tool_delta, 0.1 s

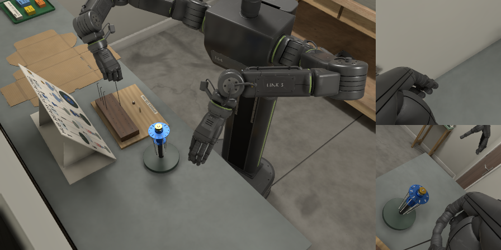R -245 844 927, 0 100 0, 63 1 -78, 0, tips 14 33 91, 17 42 92, 6 37 53, -9 36 47, -19 35 43. L 44 808 612, 0 100 0, 60 0 80, 81, tips 13 10 103, 18 -89 104, 3 -90 105, -11 -90 102, -24 -88 86. Base. Camera 1155, 0 76 65, 100 0 0

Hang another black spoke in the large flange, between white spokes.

R515566486499500477500t502509495i501492495m500500500r500500500l500500500 L500500500500500500500 B500500500
